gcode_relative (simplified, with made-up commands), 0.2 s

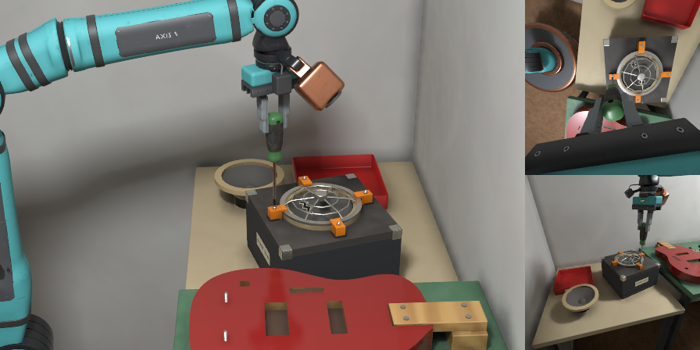R 555 -231 1109, 0 0 -100, 99 -14 0, 31. Base. Camera -357 -1456 1814, 52 72 -47, 81 -59 -2

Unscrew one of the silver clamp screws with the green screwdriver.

G91 G1 X0.7 Y-0.6 Z-2.2 A-0.2 B0.1 C-17.6 S0.1
